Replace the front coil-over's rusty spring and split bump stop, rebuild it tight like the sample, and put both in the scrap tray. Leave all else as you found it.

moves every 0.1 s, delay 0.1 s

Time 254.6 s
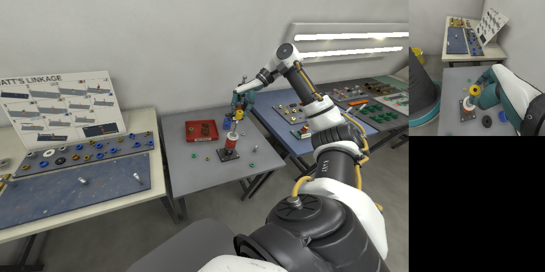C547 R541589360490591459402500522014t515525624i515563625m506545562r490543555l478542551e597573306 E468543

R500503499
R500504499
R500498499
hold
hold
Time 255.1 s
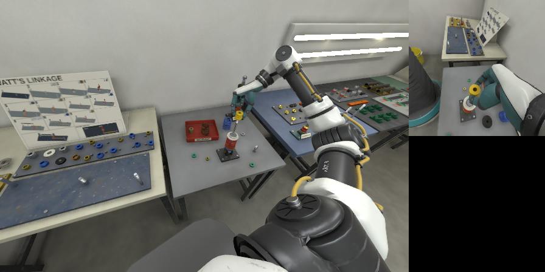C547 R541590360490591459403499522014t515525624i515563625m506545562r490543555l478542551e597573307 E468543

hold
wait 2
Rt501519495i503481494m500500501r500500501
R499499499500499500500t503532488i506469486m500500502l501500501
R499503499t504541481i508461478m500500501
R499508499t505542481i509460478
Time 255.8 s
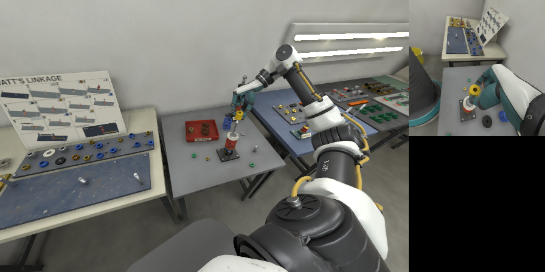C547 R541590360490591459402499522013t515526624i515562625m506545563r490543556l478542551e597573307 E468543

R500516498l500500499
R499523499t504540482m500500499
R500531499i509460477r500500499
R499538500
R499500503500500500500
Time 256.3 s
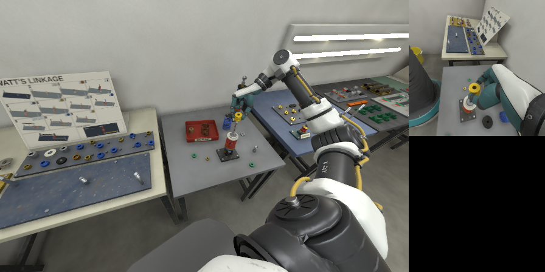C547 R541594361490591460402498522011t521529623i515564624m507545563r490543556l478542551e598574308 E468543

R499498503
hold
hold
hold
hold
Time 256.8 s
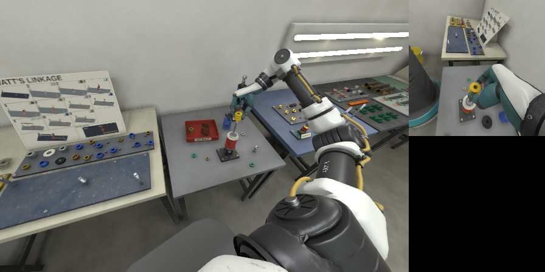C547 R541593360490591460402498522010t521529623i515565625m507545563r490543556l478542551e598573306 E468543

R499501500
R499500500
R499499500
R499498499
R499499499500500501500
R499499499500500502500
R500499499501500504500
R501499499501500506500
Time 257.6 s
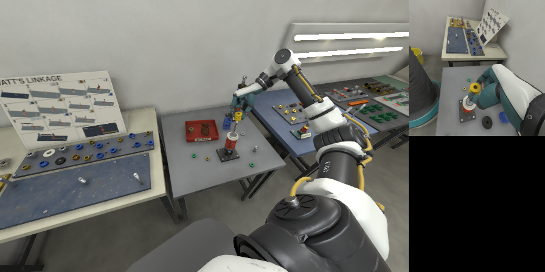C547 R541593360488591460402497522010t521529623i515565625m507545563r490543556l478542551e599571305 E468543

R501499499501500507500
R501499499501500506500t501537483
R500499499501500505500
hold
R499499499
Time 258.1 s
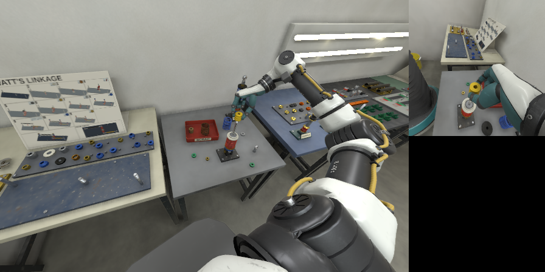C547 R541593360479590461403487521010t521530623i515565625m507545563r490543556l478542551e602566303 E468543

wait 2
R499500499
R499501499
R499503499
R499505500
R499507500
R499508500
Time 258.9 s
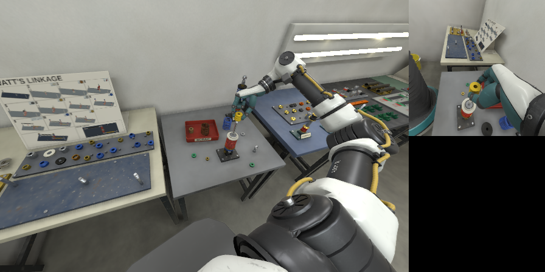C547 R542593360479590461403486521010t522531623i515566625m507545563r490543556l478542551e602566303 E468543

R499510500
R499511500
R499513500
R499514500
R498515499
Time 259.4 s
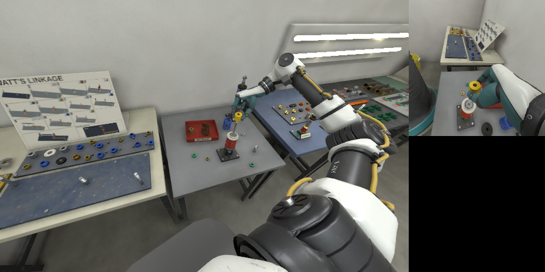C547 R542594361478590461403486521008t525532622i515567625m507545563r490543556l478542551e602567304 E468543

R499500501500500500500
R498499500
hold
hold
hold
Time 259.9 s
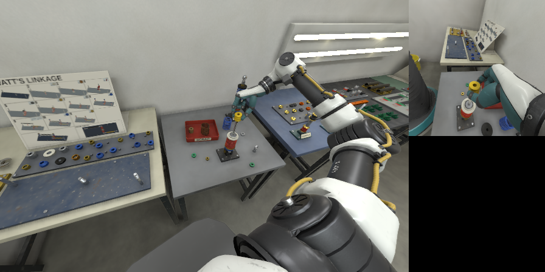C547 R542594360478589461403485521009t525532623i515566625m507545563r490543556l478542551e602566303 E468543

R499501500500500499500
R499499499500500500500
hold
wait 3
R499498499
hold
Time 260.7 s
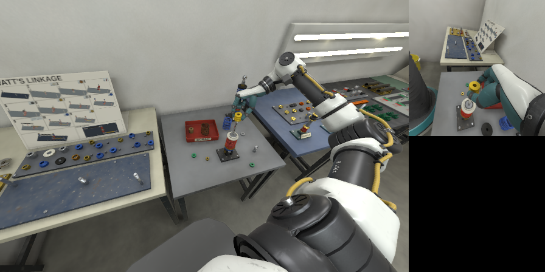C547 R542593360478589461403485521009t525532623i515566625m507545563r490543556l478542551e603565302 E468543

hold
hold
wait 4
Rt497527488i506466486
R499500499t499510497i502488497
R498501499500500499500t500499500i500501500
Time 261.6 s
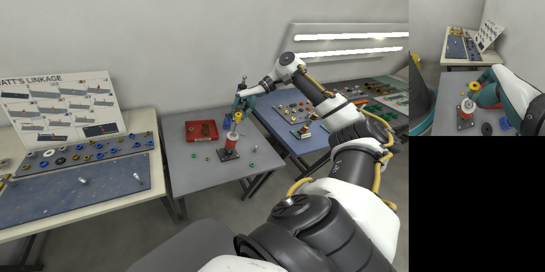C547 R542593360478589461403485521009t525531623i515566625m507545563r490543556l478542551e603565302 E468543

Rt500497500i500504500
Rt500496500i500505500
Rt494487501i500512500m500499505r500498504l500498504
Rt490485501i500508500m500499506l500499503
Rt491489501m500500506r500498507l501498506
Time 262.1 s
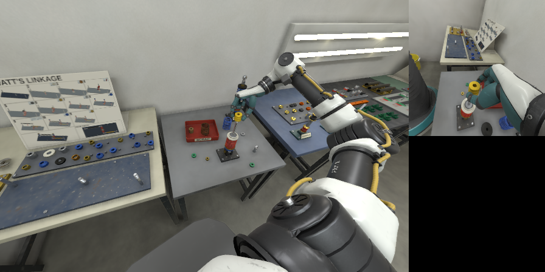C547 R541594360479590461403486522022t523522624i515575625m507544565r490542558l478541552e602566302 E468543

Rt495496501m500500506r500500504
Rt498501500m500500506r500500504l500500503
Rl500500502
Rt499501500r500500502l500500502
R500498498500499500500r500500502
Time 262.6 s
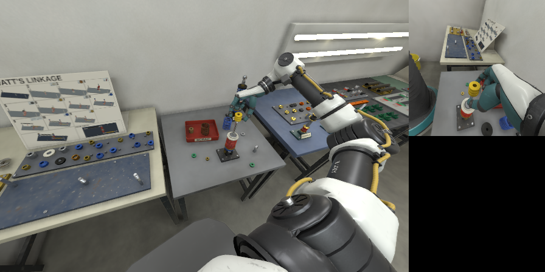C547 R541594360479590461403486521029t516516624i515578625m506544574r490541564l478540558e602566302 E468543

hold
Rr500499501l500500501
R499498499500499500500
hold
R499499498502497499500
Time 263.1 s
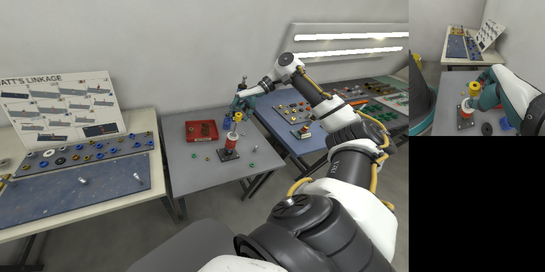C547 R541594360479590461403486520030t515516624i515578625m506544574r490540566l478539559e601568303 E468543

R499499498505496498500
R498498497506494498500
R498498497507492498500
R498499497508490498500
R498498498508489497500
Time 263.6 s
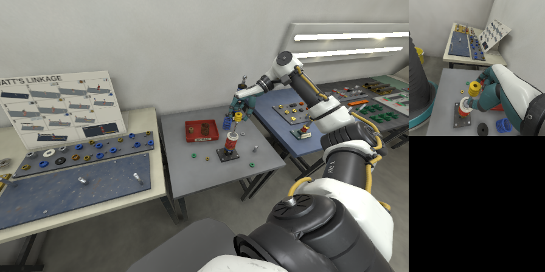C547 R541594360485593467401488509030t515516624i515578625m506544574r490540566l478539560e600570304 E468543

R498498497508488497500
R498499497509488497500
R499499497509488497500
R499499496509488497500
R498498496509487497500
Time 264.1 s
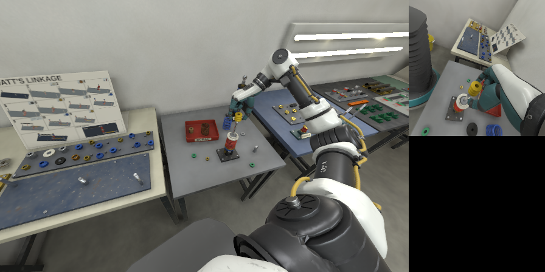C547 R541594360496598479401493487030t515516624i515578625m506544574r490540566l478539560e596575307 E468543

R498499496509488497500
R498499497508488497500
R499499497508489497500
R499499497508489497500
R499498497507490497500
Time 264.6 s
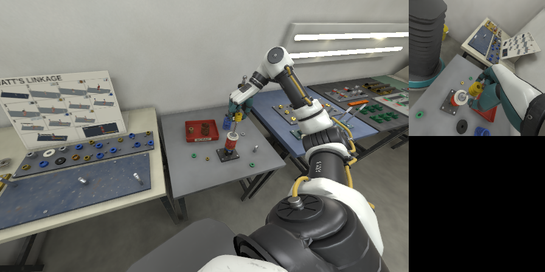C547 R541595359503600494406501467030t515516624i515578625m506544574r490540566l478539560e593578309 E468543

R499498497506491498500
R499498497505493498500
R499499498504496499500
R499499498502498499500
hold
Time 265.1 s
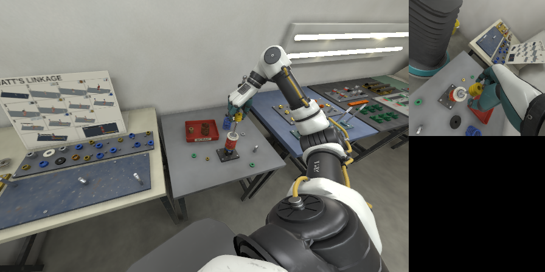C547 R541595359507600504411508456030t515516624i515578625m506544574r490540566l478539560e593578309 E468543

hold
hold
R500497498t500505500i500495500
R500497498500499500500
R500496498t500505500i500495500
R500496498t500504500i500495500
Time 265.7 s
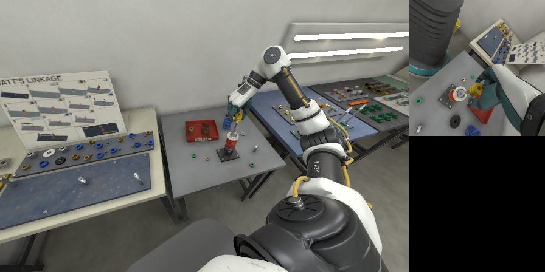C547 R541595359507600504411508455024t515520624i515574625m507544574r490540566l478539560e592579309 E468543

Rt500504500i500495500
Rt500504500i500495500
Rt500504500i500495500
Rt500504500i500495500
Rt499502500i500495500
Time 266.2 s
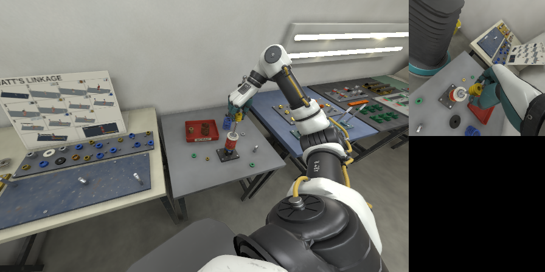C547 R541594359507600504411508455016t515525625i515567626m507544574r490540566l478539560e592578309 E468543

Rt500508498i501492498
Rt502524492i504477491m500500498r500500498l501500498
Rt504538484i507464482m500500497r500500497
Rt505541481i508461479l501500497
Rt505541480i508461479m500500497r500500497
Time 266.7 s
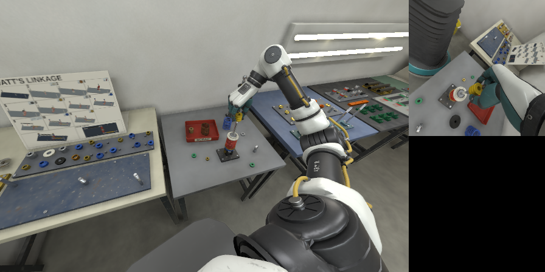C547 R541594359507600504411508455012t516528624i515564625m507544571r490540563l479539557e592578309 E468543

Rm500500497r500500497l501500498
Rm500500497l500500498
Rt504540481m500500497r500500497l500500498
hold
Rm500500497r500501497l500501498
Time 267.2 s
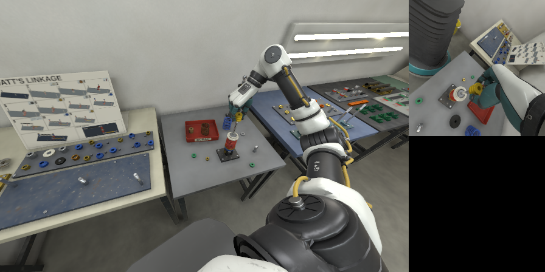C547 R541594359507600504411508455011t516528624i515564625m507544567r491540560l479539554e592578309 E468543

R499498498499500502500
R500498499498500505500m500500497l500501498
R501498500496500507500m500500497r499501498l500501498
R501498500496500509500
R501498500496500509500
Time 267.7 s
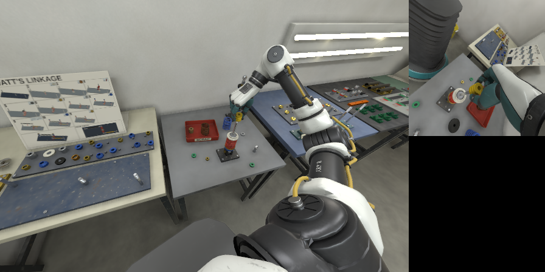C547 R541594359499600499411499455011t515528624i515564625m507544563r490541557l478541552e594576308 E468543

R501498500497500507500m500501499r500502499l500501499
R500498500498500505500
hold
hold
hold
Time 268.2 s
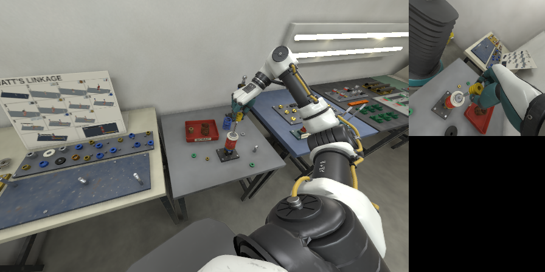C547 R541594359491600496411490455012t515528624i515564625m507545562r490543556l478542551e595575307 E468543

R499500499500500498500
R499501499501500497500
R498503499501500497500
R499505499501500498500
R499506499
R499508499499500501500
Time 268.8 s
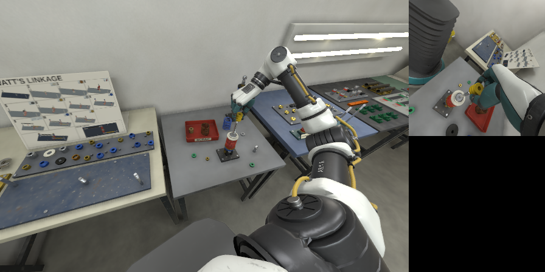C547 R541595359494600498411494455012t515528624i515564625m507545562r490543556l478542551e595576308 E468543

R499509500
R499510500
R499510500
hold
hold
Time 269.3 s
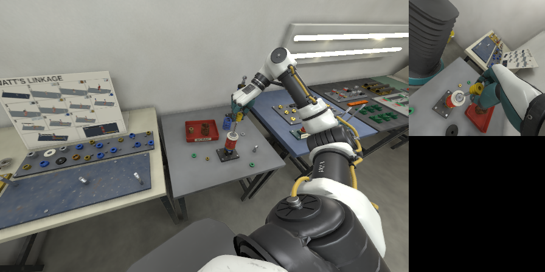C547 R542595360493600497411492455011t514529624i515565625m507545562r490543556l478542551e596575308 E468543

R498510500500499498500
R498510499501499496500
R497510499502500495500
R498511500502500495500
R498511500502500495500
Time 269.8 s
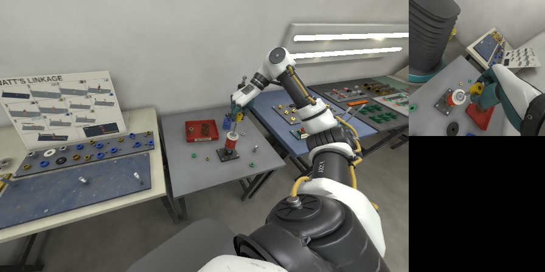C547 R541595360498600500411498455011t513529624i515565625m507545562r490543556l478542551e595576308 E468543

R498511500501500495500
R498511500
R498511501499499500500
R499511501498499502500
R499511501498500503500
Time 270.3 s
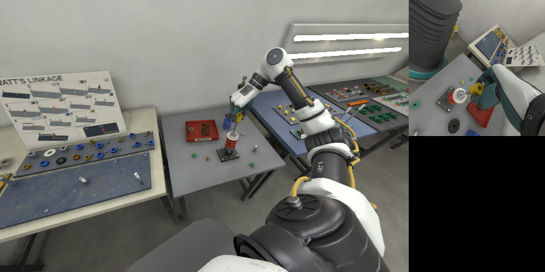C547 R541596360499600501411500454011t512528624i515564624m507545562r490543556l478542551e595576309 E468543

hold
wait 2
R499511501
R499513502498499501500
R499514502497499502500
R499515503497500502500
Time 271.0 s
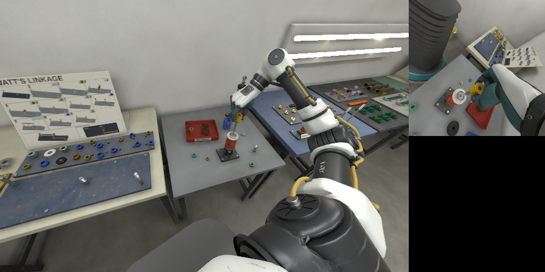C547 R542596360496600500411497454011t511529623i515564624m507545562r490543556l478542551e596576308 E468543

R498515503
R498516502499500499500
R498516502501500497500
R497516501501500495500
R498515501501500496500
